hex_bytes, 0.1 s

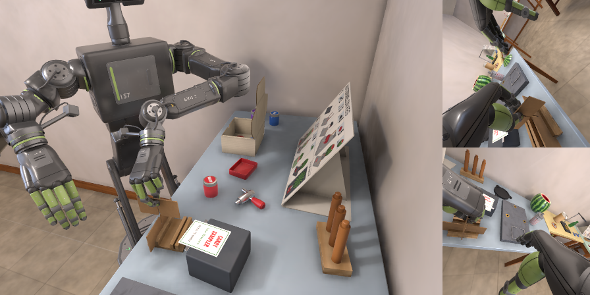R -354 390 446, 0 100 1, 69 1 -72, 96, tips 15 -12 123, 21 106 124, 4 106 125, -13 107 122, -28 104 102. L -193 456 519, 25 95 -18, 32 9 94, 0, tips 16 -40 124, 23 -52 125, 7 -51 124, -10 -43 56, -22 -42 51. Base. Camera 571, -3 51 86, 100 5 0

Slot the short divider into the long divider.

80080080080080080000080080080080080080080080080080080080080080080080A7FC82A80180F800FFF800800800800800800800800800800800800800800800800800800
